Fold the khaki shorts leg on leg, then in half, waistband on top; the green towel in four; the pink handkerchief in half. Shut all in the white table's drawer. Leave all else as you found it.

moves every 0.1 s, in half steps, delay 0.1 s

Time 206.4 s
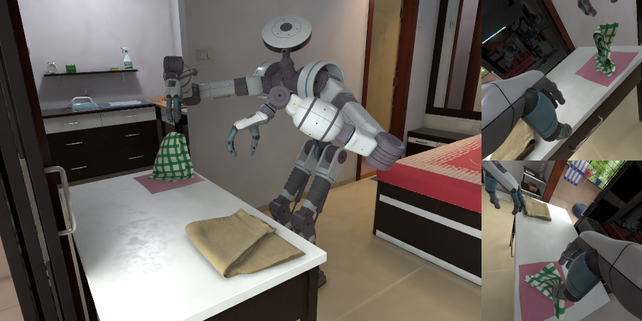C518 R426566626500600500495500400049t521523653i530593655m506593654e426556757 L500594570487599497596514525050t521477654i530407655m506407655e633593555

R493482471500470500500
R495486472500470500500e497488459
R495490472500472500500
R497492473500474500500
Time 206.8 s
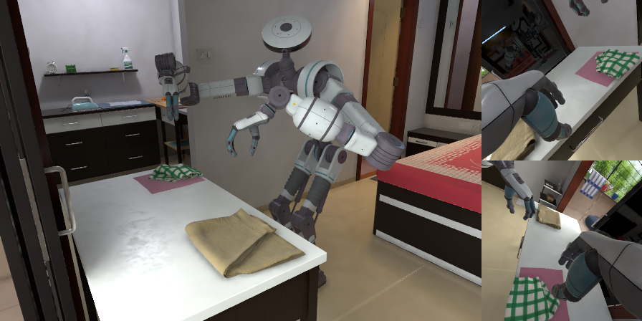C518 R425562620500600500516500401049t521523653i530593655m506593654e425555748 L500594570487599497596514525050t521477654i530407655m506407655e633593555

R497492473500474500500
R498494474500474500500
R498496474500476500500
R500498476500480500500
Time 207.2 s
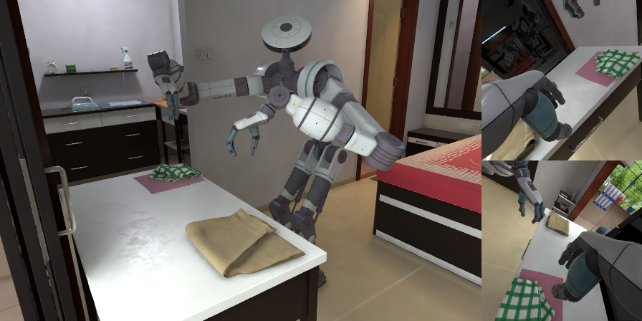C518 R425561615500600500534500406049t521523653i530593655m506593654e425554739 L500594570487599497596514525050t521477654i530407655m506407655e633593555

R499498480500482500500
R500498483499484502500
R499498487500488500500
R500500490500490500500
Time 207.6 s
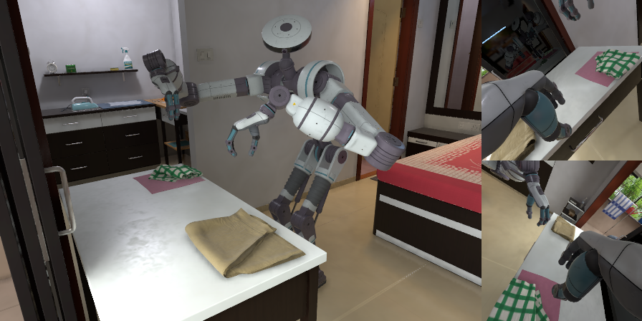C518 R425561611500600500546500411049t521523653i530593655m506593654e426554732 L500594570487599497596514525050t521477654i530407655m506407655e633593555

R500500493
R501500496500496500500
hold
hold
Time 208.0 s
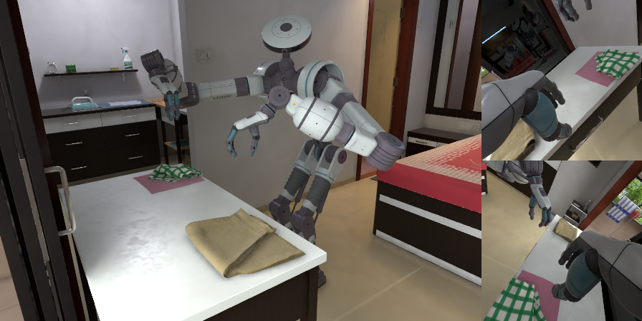C518 R425560609500600500549500413049t521523653i530593655m506593654e426554730 L500594570486599497596514525050t521477654i530407655m506407655e633593555

hold
R497508501
R491518499
R483534496
R477546494500498500500
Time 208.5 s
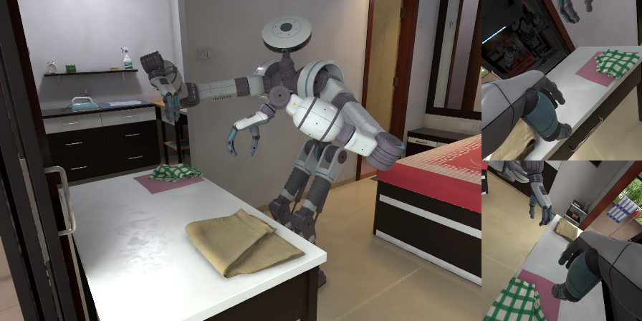C518 R424563609500600500549500413049t521523653i530593655m506593654e426554729 L500594570486599497596514525050t521477654i530407655m506407655e633593556

R470562494e503524502
R463574494499498502500e503526499
R460582492499498502500e504530498
R460584492
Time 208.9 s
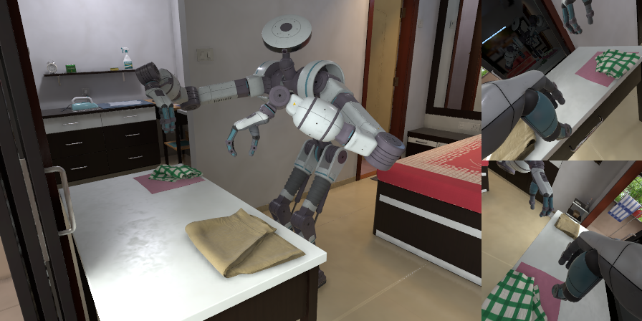C518 R417576608500600500551500414049t521523653i530593655m506593654e427559729 L500594570486599497596514525050t521477654i530407655m506407655e633593555

R465582491500498500500
R470578494502496501500
R475572495
R478570497499498502500
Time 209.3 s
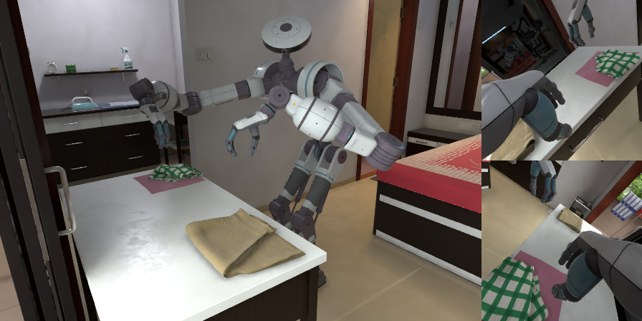C518 R411592606500600501553500415049t521523653i530593655m506593654e428566728 L500594570486599497596514525050t521477654i530407655m506407655e633594555

R485564497499498502500e508524503
R490562500e504520501
R494554501
R496556499
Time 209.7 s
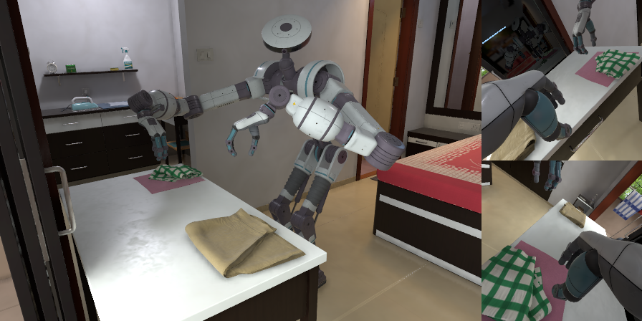C518 R407605606500600500553500415049t521523653i530593655m506593654e430571727 L500594570486599497596514525050t521477654i530407655m506407655e633593555

R496550499
R496546499
R497544501
R498542499
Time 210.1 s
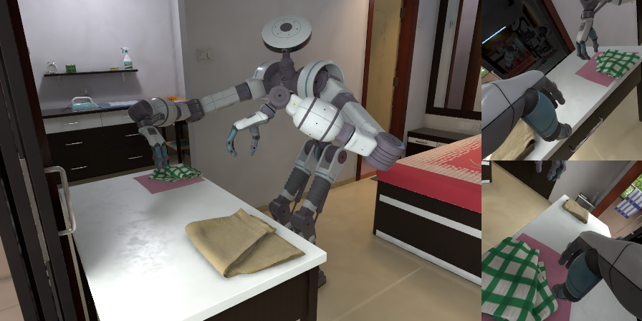C518 R407615606500600500553500415049t521523653i530593655m506593654e431576727 L500594570486599497596514525050t521477654i530407655m506407655e633593555

R500538500
R502534501
R502530501
R502524501e502506504
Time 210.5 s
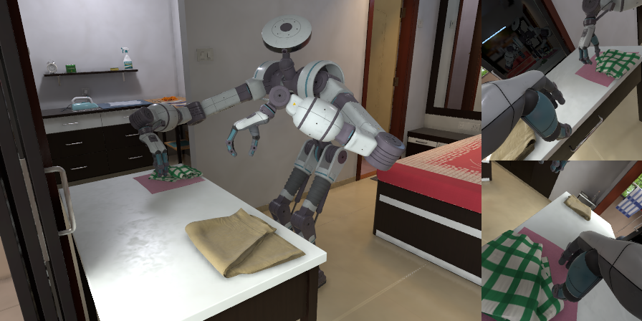C518 R407622606500600500553500415049t521523653i530593655m506593654e433580727 L500594570486599497596514525050t521477654i530407655m506407655e633593555

R503520502e501504506
R502514504
R503510502
hold
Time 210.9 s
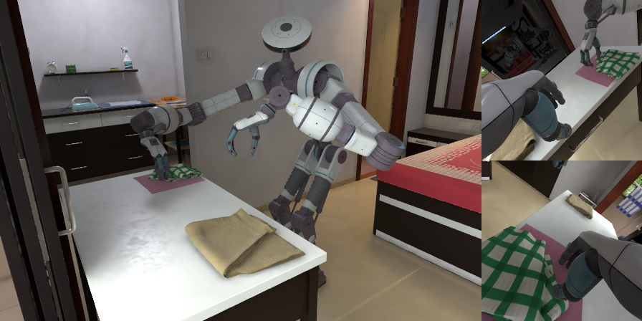C518 R407626606499600500553500415049t521523653i530593655m506593654e433581728 L500594570486599497596514525050t521477654i530407655m506407655e633593556

R503500502
R507500505
R512500508
R518500510
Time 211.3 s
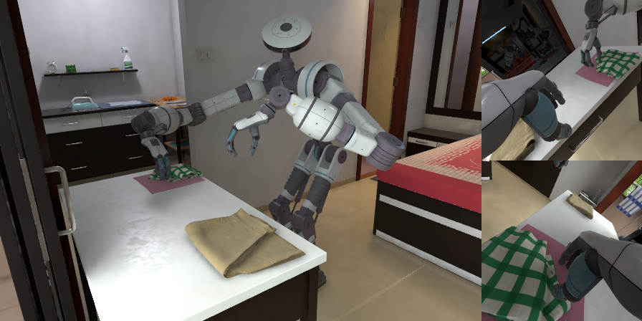C518 R408627607500600500553500415049t521523653i530593655m506593654e433582729 L500594570486599497596514525050t521477654i530407655m506407655e633593556

R523500513
R523500516
R523500516
R526500515
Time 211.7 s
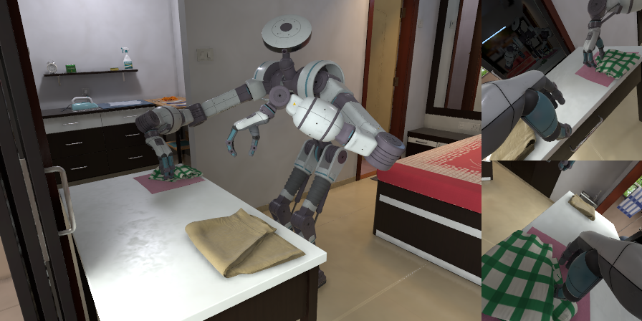C518 R412627610499600500553501415049t521523653i530593655m506593654e433583733 L500594570486599497596514525050t521477654i530407655m506407655e633593556

R526502515
R526500515
R524500514e499500523
R526498515
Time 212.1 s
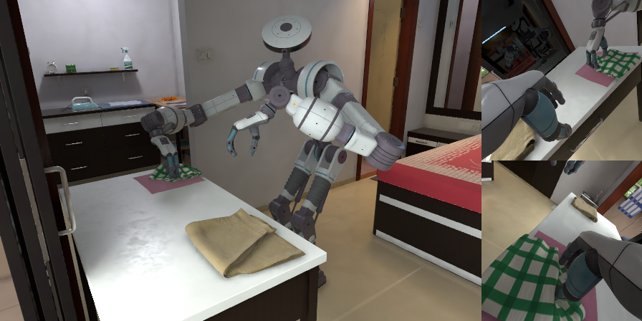C518 R418627613499600500553500415049t521523653i530593655m506593654e433585738 L500594570486599497596514525050t521477654i530407655m506407655e633593556

R523500516
R526500515t501499500
R524502514
R521500512
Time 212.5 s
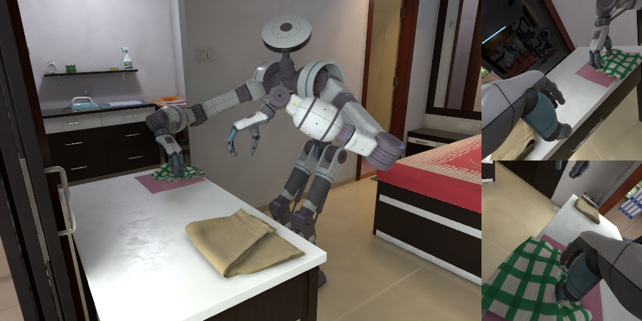C518 R422627616499600500553501415049t521523653i530593655m506593654e433585742 L500594570486599497596514525050t521477654i530407655m506407655e633593556

R513500509
R508500506
hold
R502500501
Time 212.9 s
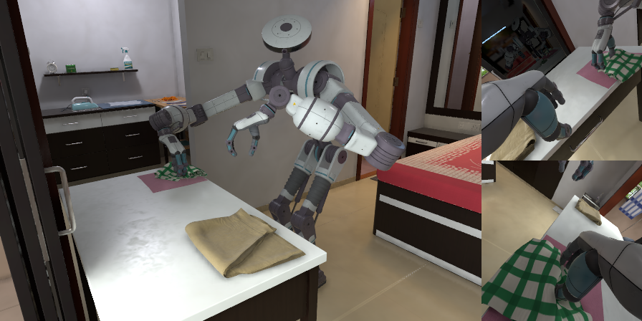C518 R425627618499600500553500415050t521522653i530593655m506593654e433586745 L500594570486599497596514525050t521477654i530407655m506407655e633593556

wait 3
R500498500
R498494499
R498486499
R497480498498502499500
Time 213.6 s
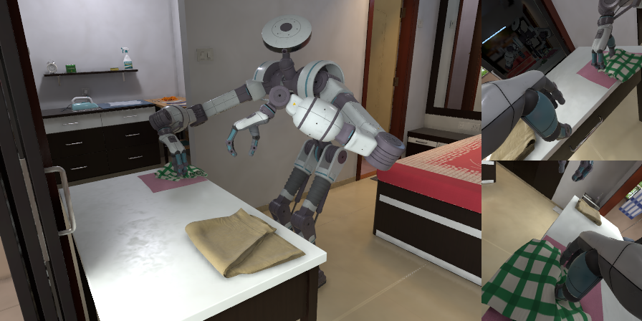C518 R425626618499600500553500415050t522522653i530593655m506593654e433586745 L500594570486599497596514525050t521477654i530407655m506407655e633593556

R497474498
R497468498498502499500
R497462498498504499500
R497458498498504499500
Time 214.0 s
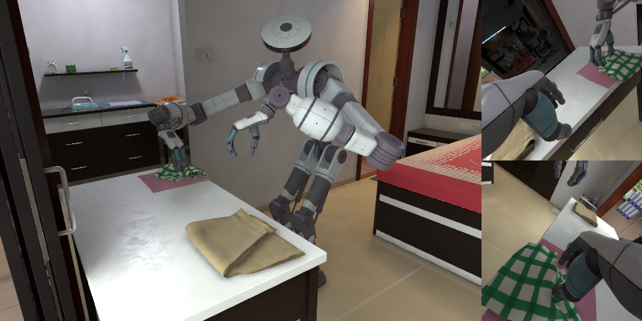C518 R424620617500600499552499415050t522522653i530593655m506593654e432584745 L500594570486599497596514525050t521477654i530407655m506407655e633593556

R497456501498504499500e492478504
R497454501497506498500t500499500i500502500m500502500e491478506
R499458502497512498500
R502464504495516497500
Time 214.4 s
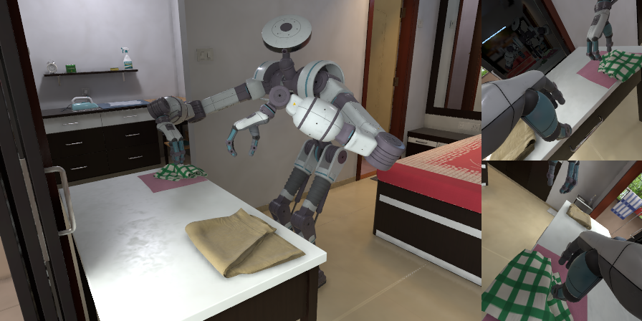C518 R424611617501600497549497413051t522522653i530594655m506594654e431580746 L500594570486599497596514525050t521477654i530407655m506407655e633593556

R506466509492522497500t500497500i500503500m500503500
R510470514489526498500t500499500i500501500m500501500
R514474522489530498500t500495500i500504500m500504500
R519476525489530498500t500499500i500501500m500501500
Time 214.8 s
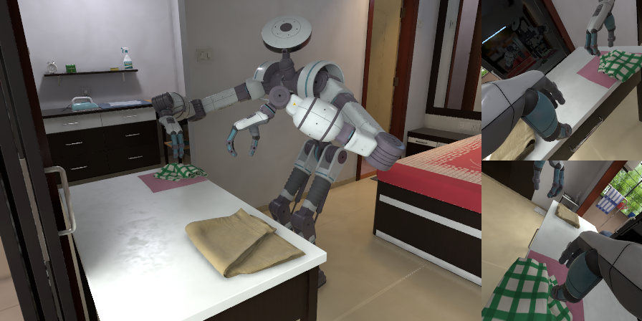C518 R425605619502600492534492406055t521520653i530596655m506596654e431580752 L500594569486599497596514525050t521477654i530407655m506407655e633593555

R521480529491530499500t500496500i500504500m500504500
R523482530491530499500t500499500i500501500m500501500
R525486531491530496500t500496500i500504500m500504500
R526490530489528498500t500499500i500501500m500501500e512500560
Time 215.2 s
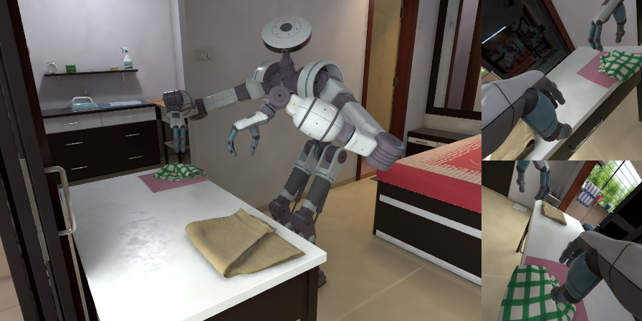C518 R429600624501599485513485402061t521517653i530599655m506599654e432580764 L500594570486599497596514525050t521477654i530407655m506407655e633593555

R525494527488528499500t500496500i500504500m500504500
R526498525487528501500t500494500i500505500m500505500
R530504528484528501500
R533506530482526505500
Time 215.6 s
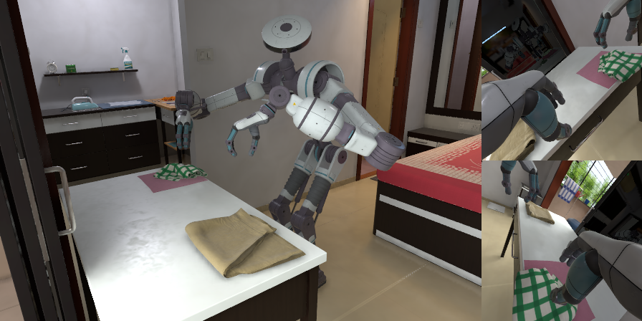C518 R434599630497597477493477403071t521513653i530604655m505604654e435581776 L500594570486599497596514525050t521477654i530407655m506407655e633593556

R536510532480526508500
R537512530480526508500
R540516530480526508500
R540520530480526508500
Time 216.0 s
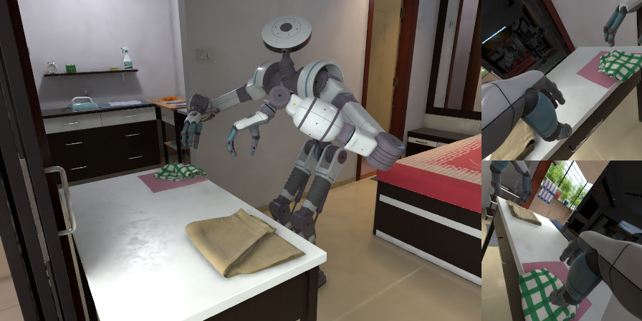C518 R441601635488593465477463410074t521510653i530605655m505605654e441588788 L500594570486599497596514525050t521477654i530407655m506407655e633593555

R537520528480526508500
R533520525480526508500
R530522520480528508500e557570520
R525524517480528508500
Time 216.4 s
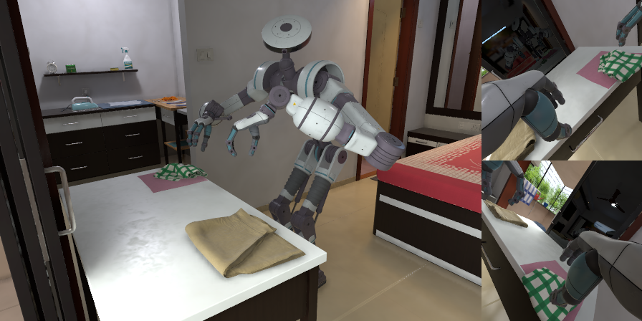C518 R448604641476586455464449422074t521510653i530605655m505605654e451600796 L500594570486599497596514525050t521477654i530407655m506407655e633593555

R518526510482526509500
R511528505484524509500
R506532502486520510500
R503538499488516511500
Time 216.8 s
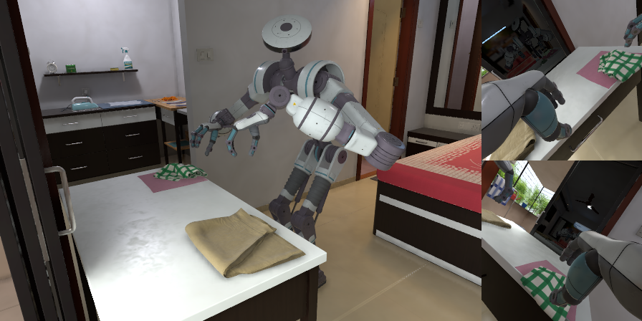C518 R450609643464578449454438437074t521510653i530605655m505605654e463614797 L500594570486599497596514525050t521477654i530407655m506407655e634593556

R502544497489514512500
R503548495490514510500e563558493
R505552496490516510500e566556492
R505552496489516512500e571554493
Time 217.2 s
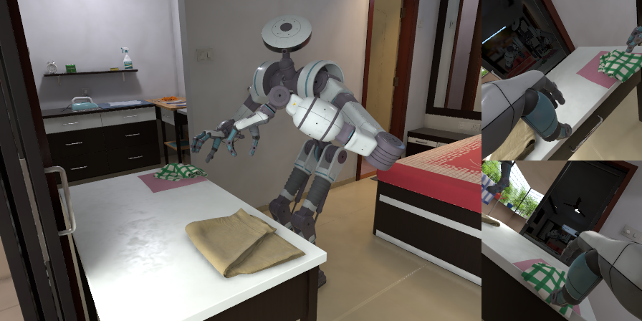C518 R451617642453571447453430446074t521510653i530605655m505605654e476626797 L500594570486599497596514525050t521477654i530407655m506407655e633593556

R505550496489514512500e574554491
R505546496490514510500e573550489
R505540496490514510500e570546487
R503532495490514510500e563540483
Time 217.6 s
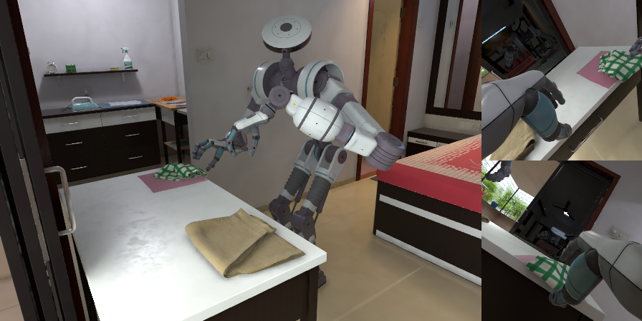C518 R451626642443564448454423457075t521510653i530605655m505605654e490637795 L500594570486599497596514525050t521477654i530407655m506407655e633593556

R499524494493510507500e545528485
R492516490495506504500e523518484
R483512486498504503500e507510483
R478512482498504503500e499510480
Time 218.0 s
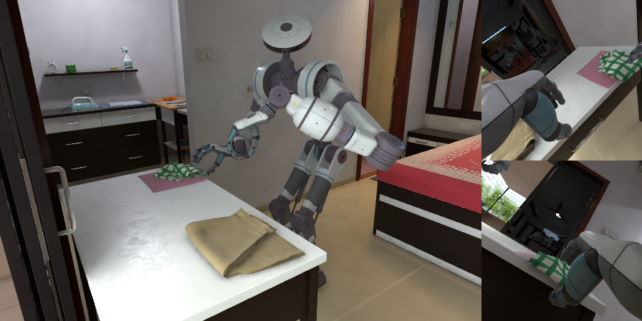C518 R451630640437558448455419463075t521510653i530605655m505605654e499643793 L500594570486599497596514525050t521477654i530407655m506407655e633593555

R474508482
R474506482499502502500
R475504483
R480504486499502502500
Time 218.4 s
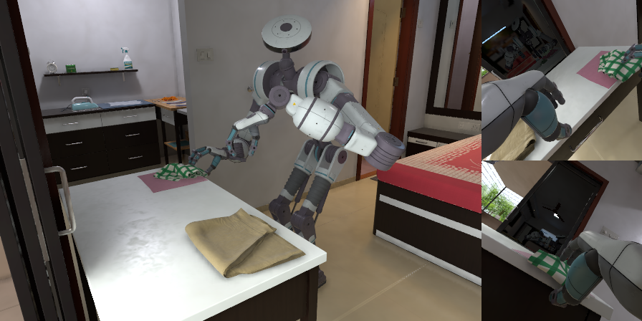C518 R445632636435557449455418465075t521510653i530605655m505605654e499644788 L500594570486599497596514525050t521477654i530407655m506407655e633593555

R484500489
R487500491
R490500493
hold
